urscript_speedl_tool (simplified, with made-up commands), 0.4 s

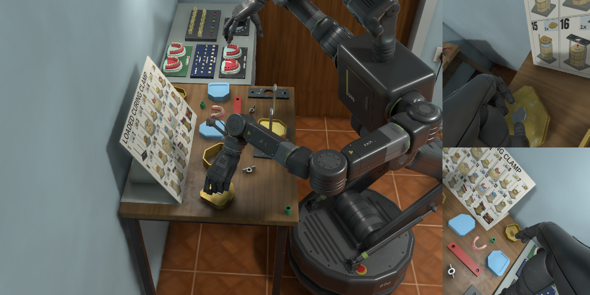R 55 937 1492, 0 100 -1, -98 0 -20, 96, tips 15 -10 124, 23 103 125, 6 104 126, -10 41 66, -21 39 60. L -42 1186 1026, -1 100 1, 59 0 81, 20, tips 16 -22 106, 17 -71 107, 6 -43 74, -10 -40 66, -22 -39 60. Base. Camera 1219, -2 70 71, 100 3 0

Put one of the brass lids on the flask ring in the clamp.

right: speedl(in_tool([0.000, 0.000, 0.000, 0.00, 0.00, 0.00]), a=5)
right: rq_move(0)
right: set_thumb([0.000, 0.000, 0.000])
right: set_index([0.000, 0.000, 0.000])
right: set_middle([0.000, 0.000, 0.000])
right: set_ring([0.000, 0.000, 0.000])
right: set_little([0.000, 0.000, 0.000])
left: speedl(in_tool([-0.002, 0.000, 0.029, 0.00, 0.00, 0.00]), a=5)
left: rq_move(202)
left: set_thumb([0.000, 0.000, 0.000])
left: set_index([0.000, 0.000, 0.000])
left: set_middle([0.000, 0.000, 0.000])
left: set_ring([0.000, 0.000, 0.000])
left: set_little([0.000, 0.000, 0.000])
set_base([0.000, 0.000, 0.000])
